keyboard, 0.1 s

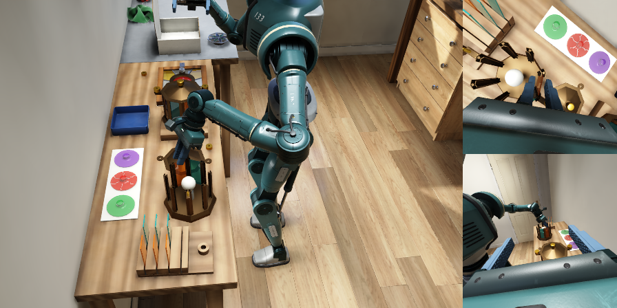R -147 645 1457, 3 7 -100, -100 -8 -3, 110. L -161 884 917, -36 91 -20, -48 0 88, 20. Base. Camera 1033, 0 69 73, 100 0 0

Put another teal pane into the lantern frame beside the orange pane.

L> a2 r6 s21 q6
